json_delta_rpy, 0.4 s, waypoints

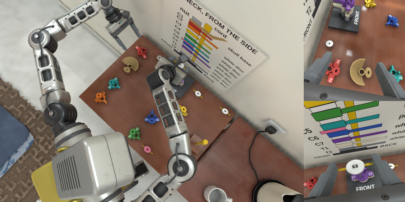R 547 175 266, 68 23 -70, 32 -95 0, 64. L 443 409 186, 18 -65 -73, -96 -27 0, 80. Base. Camera 263 -67 1117, 12 19 -97, 86 -52 0

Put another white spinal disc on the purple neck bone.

{"right": {"position": {"x": -0.7, "y": -0.8, "z": -88.6}, "rotation": {"roll": 0.0, "pitch": 0.1, "yaw": -0.1}, "grip": 0.46}, "left": {"position": {"x": 0.0, "y": -0.1, "z": 0.0}}}
